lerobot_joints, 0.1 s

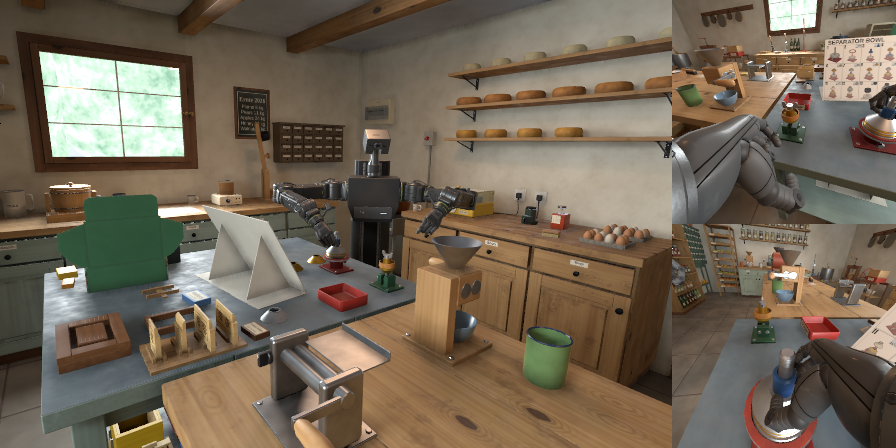R joints 93 53 -98 89 110 -37 27, 605 -164 97, -12 57 -81, 98 20 0, 19, tips 14 17 91, 14 59 92, 5 37 56, -8 35 50, -18 34 45. L joints 88 48 -79 82 106 -52 26, 620 146 163, -15 -57 -81, -97 26 0, 25, tips 13 -13 90, 14 -66 91, 5 -37 62, -8 -34 55, -18 -33 50. Torso joints 598. Base. Camera 2095 -114 491, -98 -4 -20, -4 100 2
{"right_j1.pos": 92.6, "right_j2.pos": 53.2, "right_j3.pos": -97.8, "right_j4.pos": 88.9, "right_j5.pos": 109.6, "right_j6.pos": -36.9, "right_j7.pos": 26.5, "right_grip.pos": 23, "right_thumb_x.pos": 14.0, "right_thumb_y.pos": 17.1, "right_thumb_z.pos": 91.0, "right_index_x.pos": 14.3, "right_index_y.pos": 59.2, "right_index_z.pos": 91.9, "right_middle_x.pos": 5.2, "right_middle_y.pos": 37.4, "right_middle_z.pos": 56.0, "right_ring_x.pos": -8.0, "right_ring_y.pos": 35.3, "right_ring_z.pos": 50.3, "right_little_x.pos": -17.7, "right_little_y.pos": 33.7, "right_little_z.pos": 45.1, "left_j1.pos": 87.6, "left_j2.pos": 47.6, "left_j3.pos": -78.6, "left_j4.pos": 81.9, "left_j5.pos": 105.6, "left_j6.pos": -52.4, "left_j7.pos": 26.2, "left_grip.pos": 31, "left_thumb_x.pos": 13.4, "left_thumb_y.pos": -13.3, "left_thumb_z.pos": 90.2, "left_index_x.pos": 13.6, "left_index_y.pos": -65.6, "left_index_z.pos": 91.2, "left_middle_x.pos": 5.5, "left_middle_y.pos": -36.5, "left_middle_z.pos": 61.9, "left_ring_x.pos": -8.5, "left_ring_y.pos": -34.3, "left_ring_z.pos": 55.1, "left_little_x.pos": -18.0, "left_little_y.pos": -32.8, "left_little_z.pos": 49.8, "t1.pos": 597.7, "forward.pos": 0.0, "left.pos": 0.0, "turn_left.pos": 0.0}

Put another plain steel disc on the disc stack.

{"right_j1.pos": 92.7, "right_j2.pos": 53.1, "right_j3.pos": -97.9, "right_j4.pos": 88.9, "right_j5.pos": 109.4, "right_j6.pos": -36.9, "right_j7.pos": 26.7, "right_grip.pos": 19, "right_thumb_x.pos": 14.1, "right_thumb_y.pos": 18.6, "right_thumb_z.pos": 90.5, "right_index_x.pos": 14.3, "right_index_y.pos": 56.7, "right_index_z.pos": 90.9, "right_middle_x.pos": 5.2, "right_middle_y.pos": 37.4, "right_middle_z.pos": 55.9, "right_ring_x.pos": -8.0, "right_ring_y.pos": 35.2, "right_ring_z.pos": 50.0, "right_little_x.pos": -17.6, "right_little_y.pos": 34.2, "right_little_z.pos": 44.6, "left_j1.pos": 87.7, "left_j2.pos": 47.6, "left_j3.pos": -78.6, "left_j4.pos": 81.9, "left_j5.pos": 105.6, "left_j6.pos": -52.4, "left_j7.pos": 26.2, "left_grip.pos": 31, "left_thumb_x.pos": 13.4, "left_thumb_y.pos": -13.4, "left_thumb_z.pos": 90.1, "left_index_x.pos": 13.7, "left_index_y.pos": -65.6, "left_index_z.pos": 91.2, "left_middle_x.pos": 5.5, "left_middle_y.pos": -36.7, "left_middle_z.pos": 61.4, "left_ring_x.pos": -8.5, "left_ring_y.pos": -34.3, "left_ring_z.pos": 55.2, "left_little_x.pos": -17.8, "left_little_y.pos": -32.8, "left_little_z.pos": 49.5, "t1.pos": 597.6, "forward.pos": 0.1, "left.pos": 0.0, "turn_left.pos": 0.0}
